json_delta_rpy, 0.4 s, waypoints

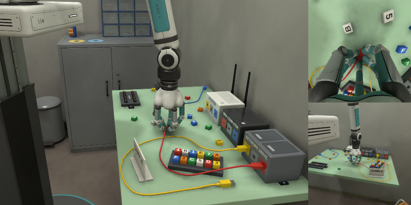R 517 91 21, 0 4 -100, 94 -34 -1, 14, tips 0 -15 145, 22 -6 145, 8 11 145, -9 12 145, -15 -4 145. Base. Camera 658 -753 472, -20 90 -39, 97 23 1

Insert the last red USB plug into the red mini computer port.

{"arm": {"position": {"x": 0.9, "y": -17.7, "z": 46.9}, "rotation": {"roll": 0.0, "pitch": -3.6, "yaw": -6.1}, "grip": 0.00, "thumb": {"thumb_x": 0.0, "thumb_y": 10.0, "thumb_z": -5.9}, "index": {"index_x": -17.0, "index_y": 5.2, "index_z": -9.1}, "middle": {"middle_x": -9.1, "middle_y": -12.5, "middle_z": -8.9}, "ring": {"ring_x": 9.4, "ring_y": -11.4, "ring_z": -8.7}, "little": {"little_x": 15.5, "little_y": 4.9, "little_z": -9.0}}, "base": {"forward": -0.5, "left": -0.3, "turn_left": 0.0}}
